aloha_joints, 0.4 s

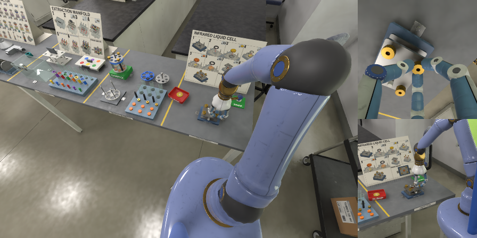R joints 4 24 12 117 -7 40 -161, 461 43 68, 0 1 -100, -99 11 0, 12, tips 0 -14 146, 14 7 147, -11 7 146. Torso joints 528. Base. Camera 8 164 701, 52 10 -85, 18 -98 0
[0.078, 0.422, 0.213, 2.035, -0.124, 0.698, -2.815, 0.09, 0.000, -0.014, 0.146, 0.014, 0.007, 0.147, -0.011, 0.007, 0.146, 0.528, 0.000, 0.000, 0.000]

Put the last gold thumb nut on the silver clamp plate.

[0.078, 0.427, 0.212, 2.037, -0.125, 0.691, -2.813, 0.00, 0.000, -0.008, 0.143, 0.003, 0.001, 0.140, -0.002, 0.003, 0.141, 0.528, 0.000, 0.000, 0.000]
